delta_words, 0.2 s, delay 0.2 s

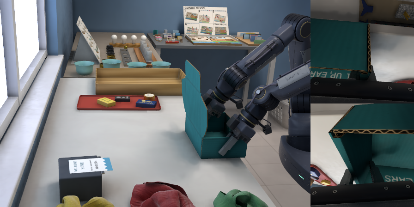R 189 553 1408, -52 84 14, 13 24 -96, 34. L 247 567 1189, -57 82 -8, 14 0 -99, 9. Base. Camera 596, 1 33 94, 100 -4 0

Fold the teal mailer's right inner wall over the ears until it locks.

R left 2 down 11 away 8 tipaway 0 close 14 L down 4 near 2 cw 1 tipleft 1 close 4 B500500500
